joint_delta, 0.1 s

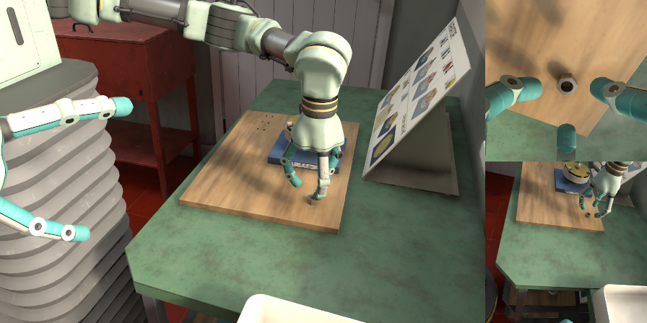R joints 35 57 -9 120 -92 89 -136, 422 -200 1115, 18 88 -45, 94 -29 -18, 142, tips 0 -82 147, 71 41 147, -71 41 147. L joints 75 22 -77 65 -141 110 62, 613 164 881, 0 0 -100, 54 84 0, 46, tips 0 31 146, 27 -16 146, -27 -15 146. Torso joints 382. Base. Camera 719 -473 1323, -31 79 -52, 94 35 -3

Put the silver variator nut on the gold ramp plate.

L489501509500495490521495t500496500i496502500m504502500 B500500500
